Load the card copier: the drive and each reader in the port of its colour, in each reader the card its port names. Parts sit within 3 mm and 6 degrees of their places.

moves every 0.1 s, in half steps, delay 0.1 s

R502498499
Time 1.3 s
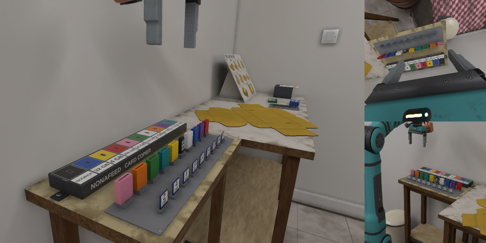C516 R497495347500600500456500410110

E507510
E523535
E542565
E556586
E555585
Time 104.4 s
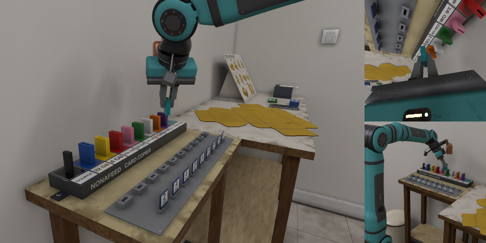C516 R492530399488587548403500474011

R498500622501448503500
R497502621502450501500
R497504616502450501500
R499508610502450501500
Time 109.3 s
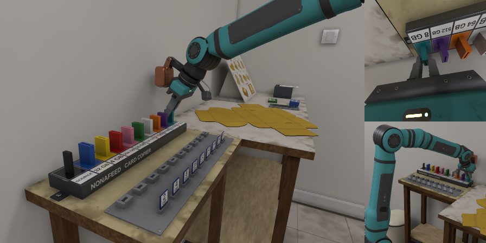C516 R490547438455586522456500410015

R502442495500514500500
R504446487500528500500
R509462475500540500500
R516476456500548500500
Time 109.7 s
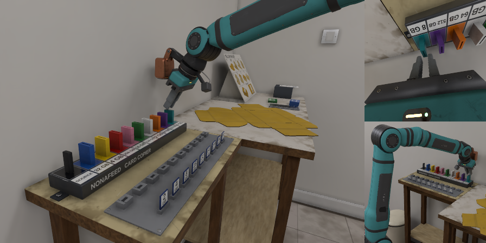C516 R491540438456586525450500413015

R525482436500550500500
R531486419500552500500
R535488407500552500500
R537490402500552500500
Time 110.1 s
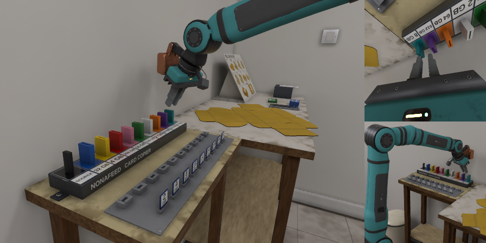C516 R494537429465586536428500430015

R537492400500552500500
R537494401500552500500
R537496401500552500500
R538498400498552499500
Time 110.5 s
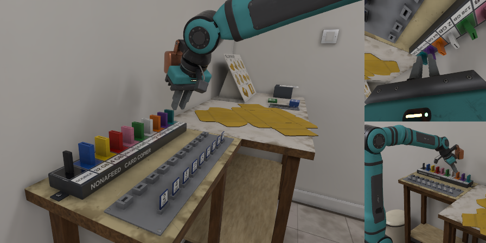C516 R500536413477586545411500454015

R538500401498552499500
R538504401498552499500
R538510400498552500500
R538520401498552498500
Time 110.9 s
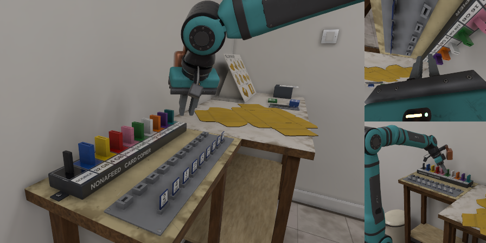C516 R506536397490586550402499482015

R536532403498552498500
R535544409498552498500
R531552423498552498500
R523554439498552498500
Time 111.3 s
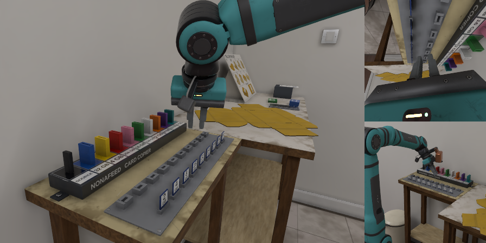C516 R512540381505586551401499512015

R517546460498546498500
R510534476498538499500
R507518489497526499500
R503508497498516501500
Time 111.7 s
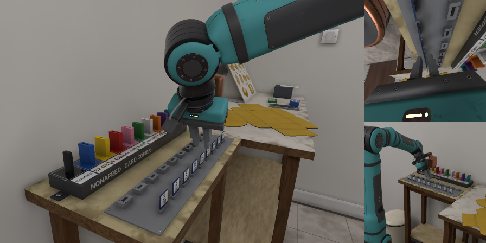C516 R515548373519586547407500538015

hold
hold
hold
hold
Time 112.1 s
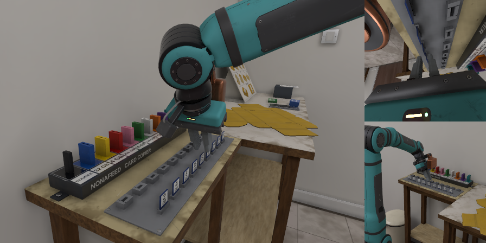C516 R515549372522587545410500544015

hold
hold
R503498501
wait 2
R503508501
R502516499
R502526499
R502526499
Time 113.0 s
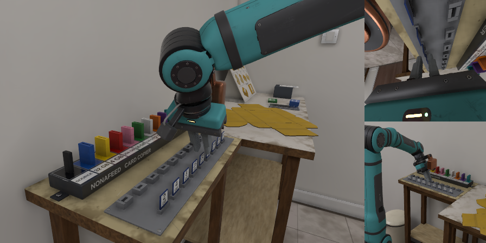C516 R515551372522587545410500544015

hold
hold
hold
hold
R502500499500500500485
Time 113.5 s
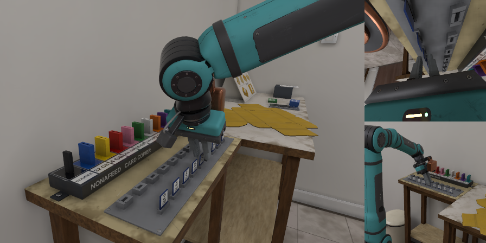C516 R515554372522587545410500544015

hold
hold
hold
R503494501
R501488502
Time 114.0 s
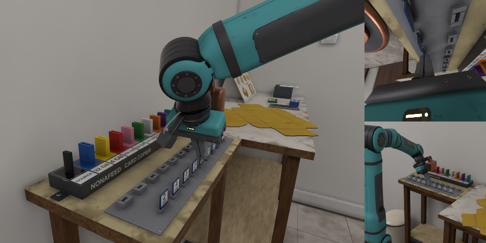C516 R515554372522587545410500544001

R500472500500496500500
R500452500500490500500
R495432498500480500500
R485416496500468500500
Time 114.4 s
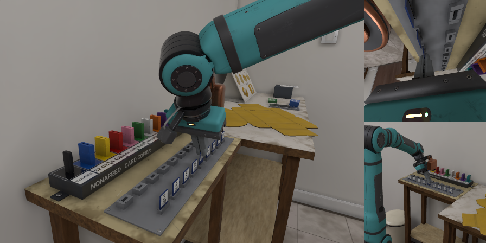C516 R515551372521587545409500542001

R467414495500458500500
R447418490500452500500
R431436488500450500500
R418454482500448502500
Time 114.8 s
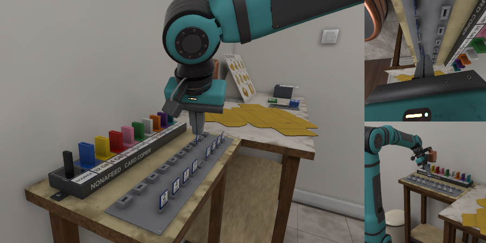C516 R510538372512587549403500523001

R412474482500448502500
R410486482500450502500
R408492481500450502500
R407494480500450502500
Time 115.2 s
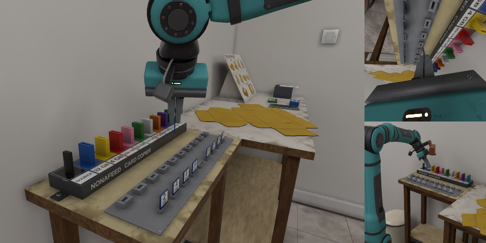C516 R496532369497587550400500494001

R408496480500448502500
R408498481500450502500
R408502480499450502500
R409502481499450502500
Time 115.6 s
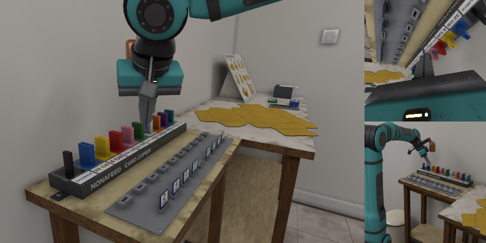C516 R480531365483587547406500465001

R408504481499448502500
R410504481499448502500
R414506483501450503500
R422508484500450503500
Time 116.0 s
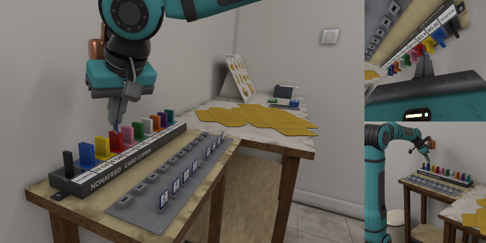C516 R465532362470587540420500440001

R438508486500450503500
R456512490499450501500
R476510494498454501500
R489506498498462501500
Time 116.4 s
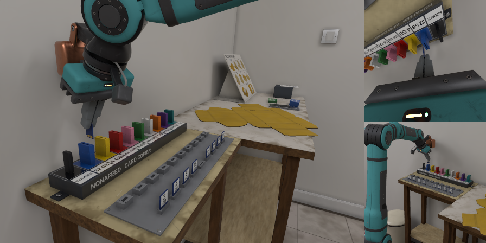C516 R453534359460587530440500420001

R497502499499474503500
hold
hold
hold
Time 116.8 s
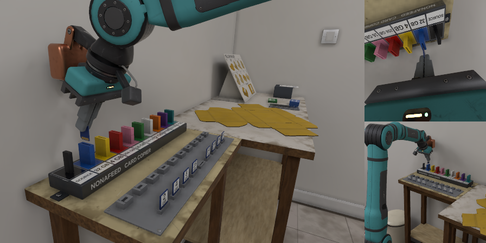C516 R452535359455586522456500410001

hold
R502502499
R504508498
R504512498
R503514501
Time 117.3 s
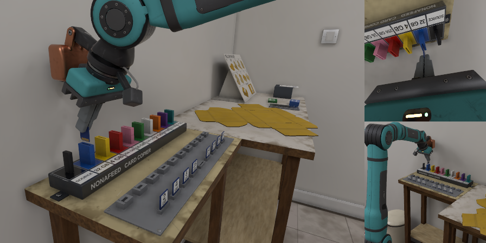C516 R452536359454586522456500410001

R503516501
R503520501
R502524499
R502526499
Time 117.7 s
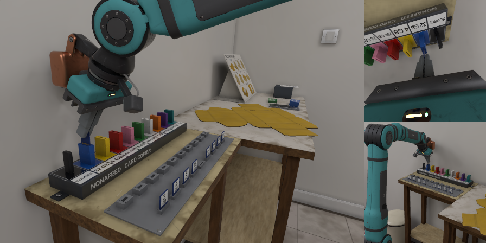C516 R452539359454586522456500410001

R502524499499498498500
hold
R503504501
R503498501
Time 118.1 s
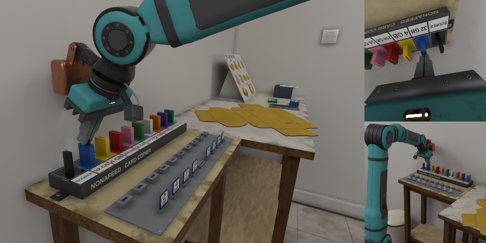C516 R452542359454586522456500410001

R503496501
hold
hold
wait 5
R504496500500500500515
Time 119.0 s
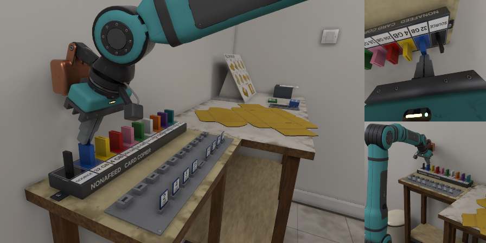C516 R452542359455587521457500410001

hold
hold
hold
R500492500
R500484500
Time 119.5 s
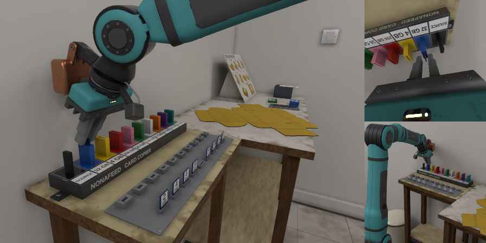C516 R452542359455587521457500410016

R502472499500504500500
R504460500500510500500
R510460497500520500500
R518466495500532500500
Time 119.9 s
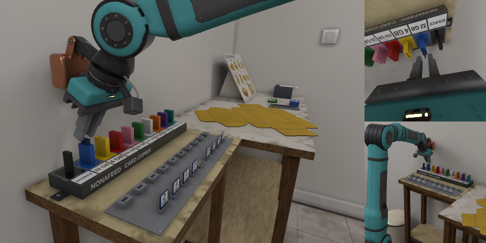C516 R452538359455587522455500411016

R529478491500544500500
R543484486500550500500
R555486481500550500500
R565488478502550499500
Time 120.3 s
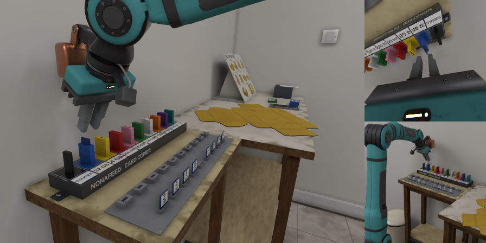C516 R456534358461587531437499422016

R570488478501550499500
R571492479501550499500
R571492478500550500500
R571494478500550500500
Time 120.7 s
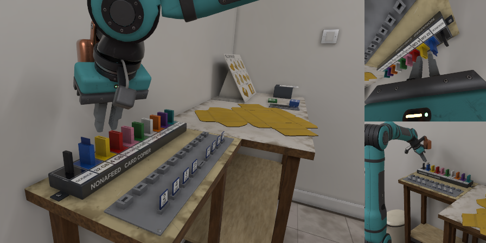C516 R466533354472587541418500443016

R571496477500550500500
R571498477501550498500
R572500477499550497500
R571502477499550497500
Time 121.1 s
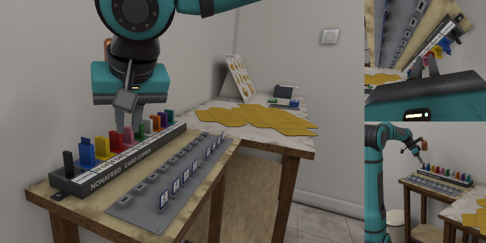C516 R478532350484586548405499469016

R572512476499550498500
R571524478500552498500
R571542477500552498500
R565554480500550498500
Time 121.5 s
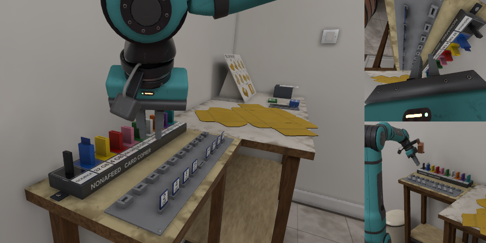C516 R489534347498587550400499497016

R557562481500550498500
R545566486498550498500
R531558490498546498500
R517542495499538498500
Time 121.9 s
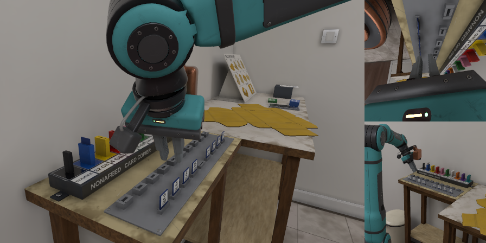C516 R499543343513586549403500526016

R508522499500526500500
R504506500500514500500
hold
hold
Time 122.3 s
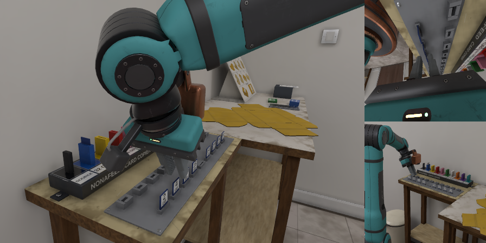C516 R501549343522586545410500543016

hold
R500508500
R500518500
R500528500
R502526499
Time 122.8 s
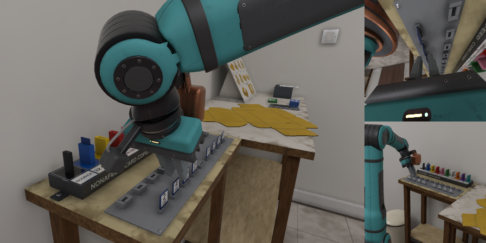C516 R500550343522587545410500544016

R502518499
hold
hold
R503498501
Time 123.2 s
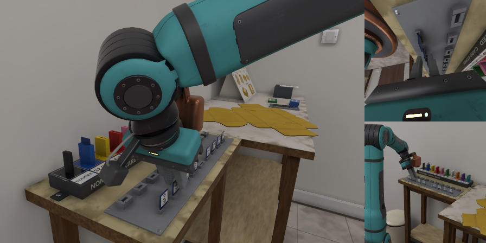C516 R500554342522587545410500543016

hold
hold
R503498501500500500484
hold
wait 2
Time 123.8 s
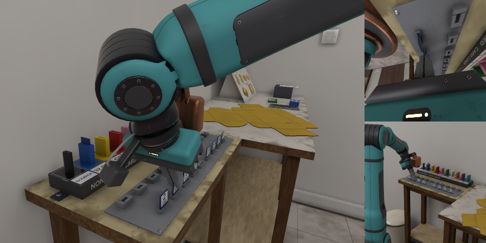C516 R500554342522587545410500543001

R503494501
R503486501
R501466502500496500500
R501442502500492500500
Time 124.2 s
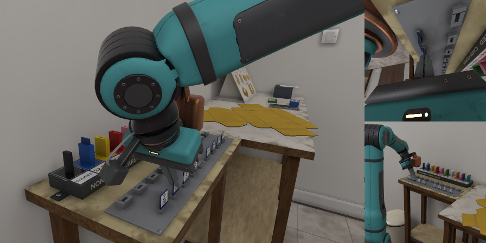C516 R500553343522587545410500543001

R497420504500480500500
R490404507500468500500
R479402516500456500500
R466406523500452500500
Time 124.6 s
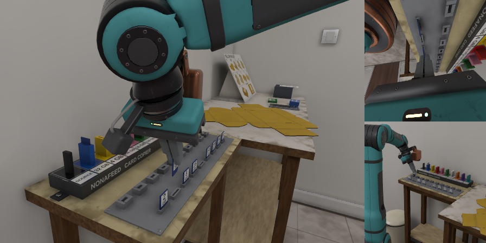C516 R499541343517587547405501532001

R454426533500450500500
R445450537500450502500
R439472540500450502500
R439484539500450502500
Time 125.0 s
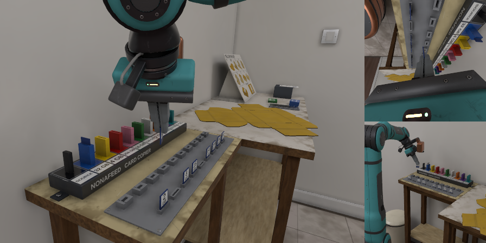C516 R491530348503587550400501504001

R438490540500450502500
R437494540500448502500
R438496540500448502500
R436498540500448502500
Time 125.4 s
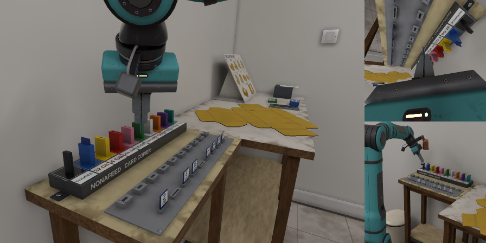C516 R481528355488587548403501475001

R439500538501450502500
R438502539501450503500
R439504538501450503500
R438504539499450502500
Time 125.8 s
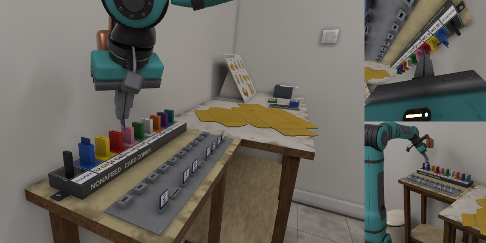C516 R470528361475587543414501449001

R440506538499450502500
R446508535499450502500
R459514525500448503500
R473524518500448503500
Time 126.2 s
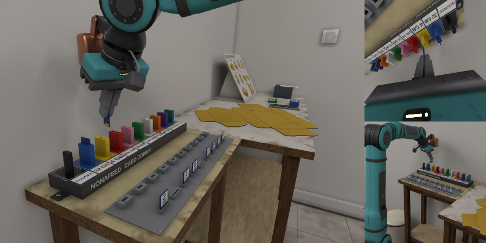C516 R460530367464587534432500426001

R485530510501454502500
R494526505500464500500
R498518501500476500500
R500506500498486501500
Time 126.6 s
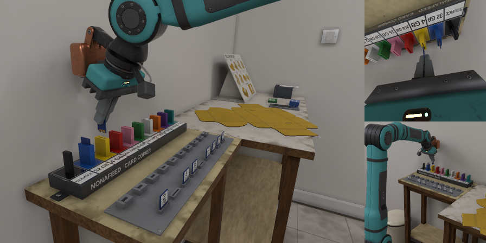C516 R457534369457587524453501412001

hold
hold
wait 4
R502500499
hold
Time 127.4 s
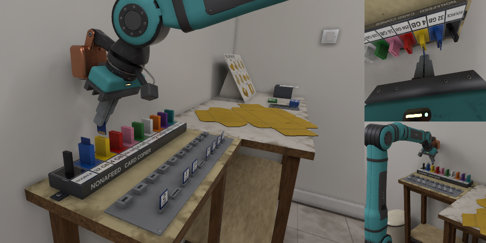C516 R457535369455587521457500410001

hold
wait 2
R501502502
R501506502
R501512502
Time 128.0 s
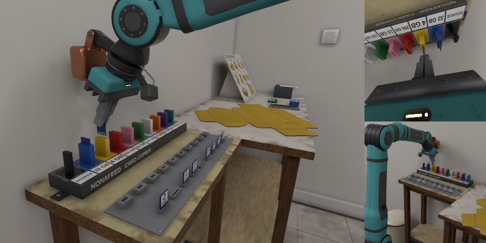C516 R457536369455587521457500410001

R503514501
R503516501
R503520501
R502524499
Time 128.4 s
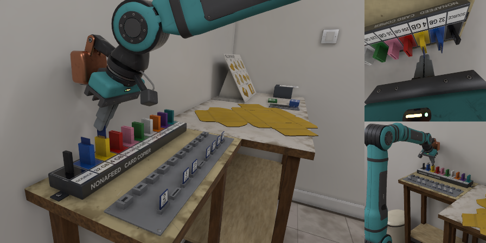C516 R457538369455587521457500410001

R502526499
R502522499
hold
R503504501
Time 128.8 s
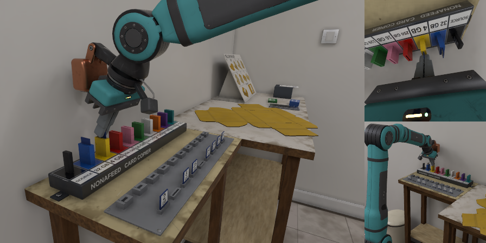C516 R457542369455587521457500410001

R503498501
hold
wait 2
R502498499500500500515
hold
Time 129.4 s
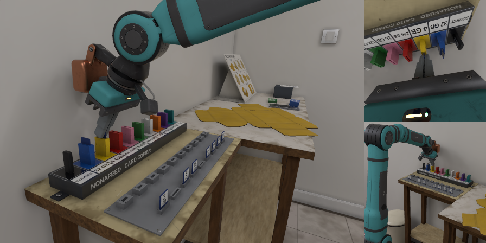C516 R457542369455587521457500410001

hold
hold
R503490501
R503482501
R503470501500504500500
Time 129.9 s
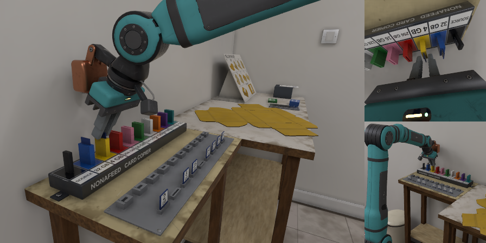C516 R457542369455587521457500410016

R504460500500510500500
R511458504500520500500
R523466511500532500500
R543478520500542500500
